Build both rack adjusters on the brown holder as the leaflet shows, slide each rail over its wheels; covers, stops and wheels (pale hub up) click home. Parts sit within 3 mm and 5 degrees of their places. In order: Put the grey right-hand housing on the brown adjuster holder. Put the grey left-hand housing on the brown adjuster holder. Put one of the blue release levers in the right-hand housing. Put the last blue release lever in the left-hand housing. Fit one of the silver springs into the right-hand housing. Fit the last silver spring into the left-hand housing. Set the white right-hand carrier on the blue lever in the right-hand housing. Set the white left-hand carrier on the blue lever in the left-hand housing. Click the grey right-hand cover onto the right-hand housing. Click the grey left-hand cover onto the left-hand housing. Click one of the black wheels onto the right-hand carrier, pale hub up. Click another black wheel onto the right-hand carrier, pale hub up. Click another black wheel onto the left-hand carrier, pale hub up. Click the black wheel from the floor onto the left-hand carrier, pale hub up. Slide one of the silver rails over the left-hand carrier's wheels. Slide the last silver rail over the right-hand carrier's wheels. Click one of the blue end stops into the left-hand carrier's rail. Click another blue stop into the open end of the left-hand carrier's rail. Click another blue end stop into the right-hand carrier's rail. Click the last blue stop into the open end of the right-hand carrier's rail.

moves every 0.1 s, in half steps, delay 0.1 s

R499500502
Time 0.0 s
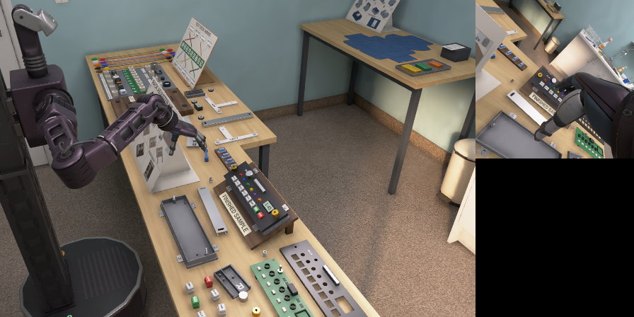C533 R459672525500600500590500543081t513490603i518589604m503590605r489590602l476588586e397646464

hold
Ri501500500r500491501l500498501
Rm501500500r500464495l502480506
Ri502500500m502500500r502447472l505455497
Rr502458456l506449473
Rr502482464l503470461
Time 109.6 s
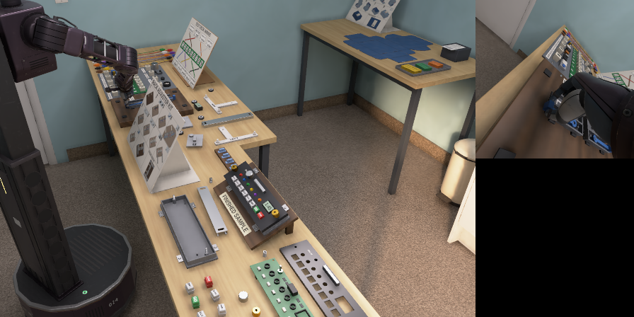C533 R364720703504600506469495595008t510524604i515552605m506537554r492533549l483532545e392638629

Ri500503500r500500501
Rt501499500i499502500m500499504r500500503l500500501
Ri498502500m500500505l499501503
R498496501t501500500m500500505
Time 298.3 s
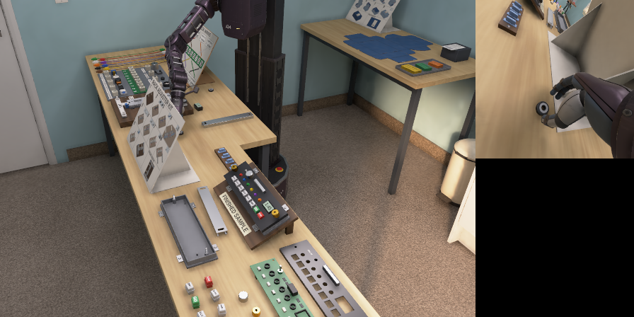C533 R434723655500600500488500401041t512513604i520566605m505566605r492534555l482532550e423662743

R501510498
R499510498
R500510500
R502510499
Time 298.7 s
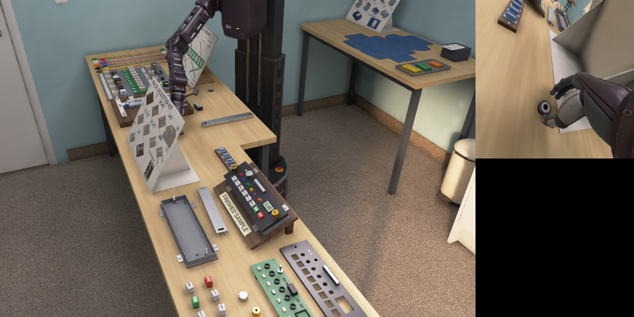C533 R433726655500600500488500401041t512513604i520566605m505566605r492534555l482532550e425663742

R502510499
R502512499
R500512500
R502510501
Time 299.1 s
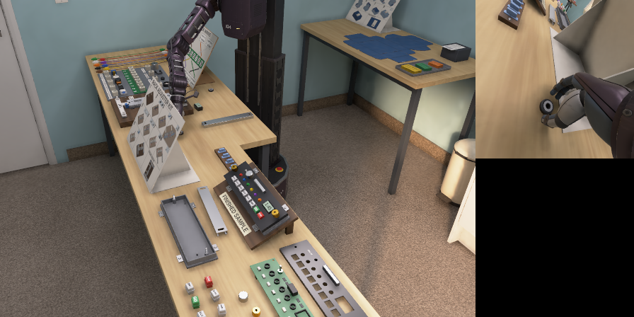C533 R433728655500600500488500401041t512513604i520566605m505566605r492534555l482532550e426664741

R502510501
R502510501
R502508499
hold
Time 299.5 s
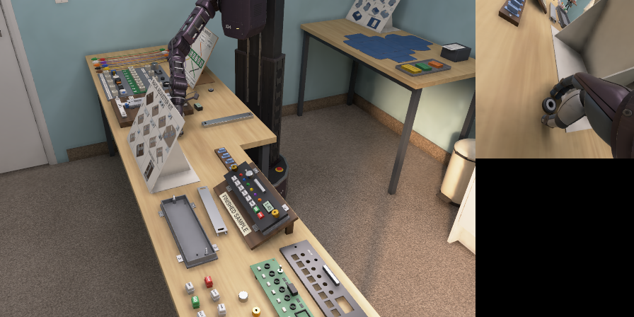C533 R433731655500600500488500401041t512513604i520566605m505566605r492534555l482532550e428665741

hold
Rt500502500i500499500m500499500
Rt500506500i500495500m500495500
hold
Rt500505500i500494500m500495500
Rt500504500i500494500m500495500
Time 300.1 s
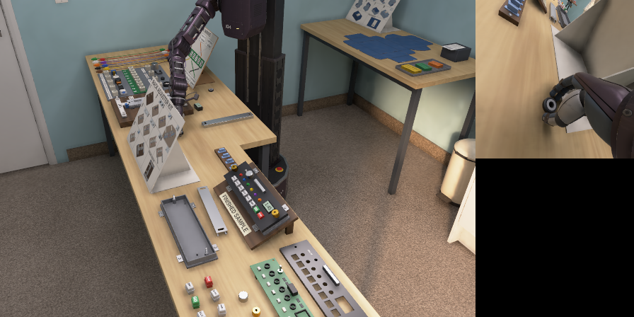C533 R433731655500600500488500401032t512518604i520562605m505562605r492534555l482532550e428665741

Rt500504500i500494500m500495500
Rt500504500i500494500m500495500
Rt500499500i500499500m500495500
Rt501507499i499496499m500497499
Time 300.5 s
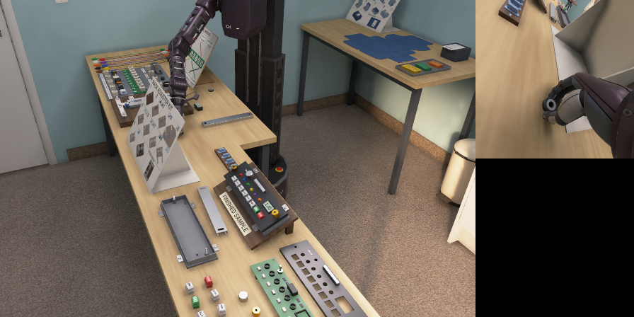C533 R433730655500600500488500401025t512519605i520557606m505557606r492534555l482532550e428665741

Rt502517495i498492497m500495497r500500498l500501498
R502500501t503526491i498488496m500491495l501500498
Rr500500497l501500498
Rt502524492i499487496m500490496l501500498
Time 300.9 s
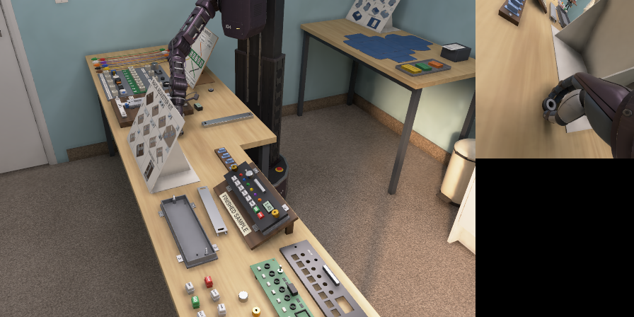C533 R433731655500600500488500401022t513521604i520557605m505556605r492534554l482533548e428665741

Rr500500498
Rt502523492r500500498l500500498
Rr500500498l500500498
hold
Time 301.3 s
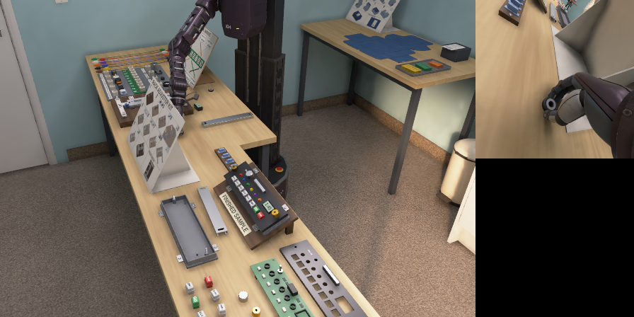C533 R433731655500600500488500401022t512521604i521556605m506556605r492534551l482533546e428665741

Rr500500498
Rl501499500
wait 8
R502476499
R505450503e471482508
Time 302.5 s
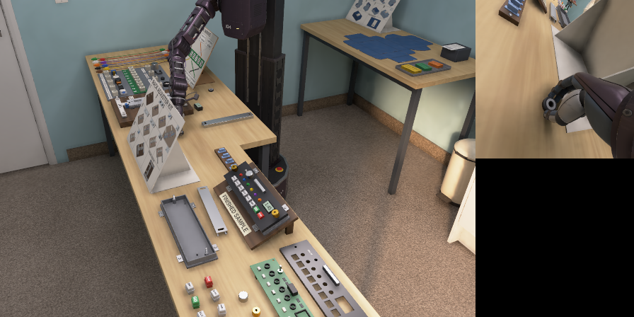C533 R433730655500600500488500401022t512521604i521556605m506556605r492533549l483532545e428665741

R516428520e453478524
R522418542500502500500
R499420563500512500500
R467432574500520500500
